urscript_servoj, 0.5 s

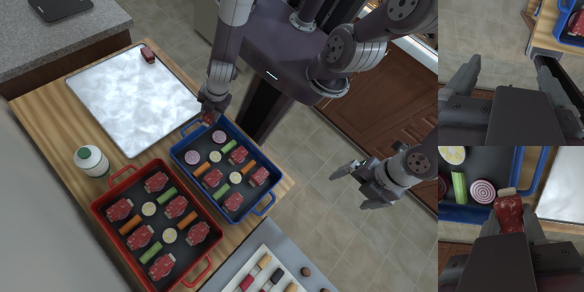R joints -38 9 71 84 -1 17 18, 292 -9 104, -1 -1 -100, 35 -94 1, 38. L joints 59 20 12 126 0 22 -58, 216 446 231, 0 0 -100, 1 -100 0, 94. Torso joints 865. Base. Camera 638 256 774, -38 -21 -90, -72 67 15
servoj([-0.6609, 0.1584, 1.2413, 1.4640, -0.0187, 0.2887, 0.3169]) # right
rq_move(152) # right
servoj([1.0231, 0.3453, 0.2149, 2.2044, -0.0068, 0.3783, -1.0049]) # left
rq_move(0) # left
set_torso([0.865])
set_base([0.000, 0.000, 0.0000])

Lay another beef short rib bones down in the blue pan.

servoj([-0.7870, 0.3535, 1.2018, 1.2941, -0.0023, 0.2964, 0.7599]) # right
rq_move(160) # right
set_base([0.000, 0.000, -0.0003])
